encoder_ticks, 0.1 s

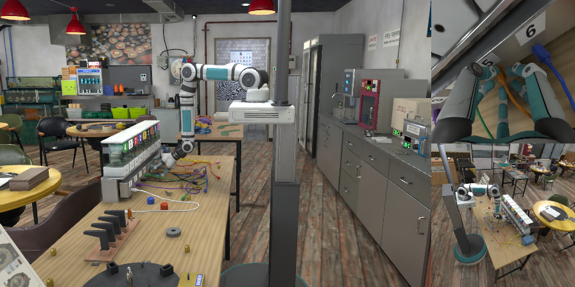R joints 23 78 103 155 53 0, 621 -147 867, 80 2 -60, -60 -1 -80, 33, tips 0 -25 147, 23 -8 146, 14 20 146, -15 20 147, -23 -8 146. Torso joints 919. Base. Camera 51 1639 1418, 12 -97 -21, -99 -12 -1
2311,2931,3214,3814,2653,2051,33,0,-25,147,23,-8,146,14,20,146,-15,20,147,-23,-8,146,919,0,0,2048

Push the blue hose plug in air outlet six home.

2324,2906,3237,3777,2650,2053,33,0,-25,147,24,-7,147,14,20,146,-15,20,146,-23,-8,145,919,0,0,2048
